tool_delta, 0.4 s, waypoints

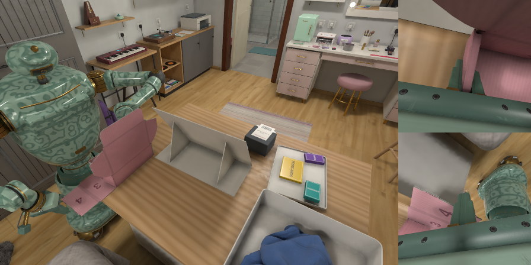R -534 729 442, 20 93 31, -95 26 -17, 0. L -278 705 759, 37 90 -23, -55 1 -84, 9. Base. Camera 727, -1 62 78, 100 2 0

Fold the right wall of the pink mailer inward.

R498499499500500500500 L497499506501503501498 B500500500
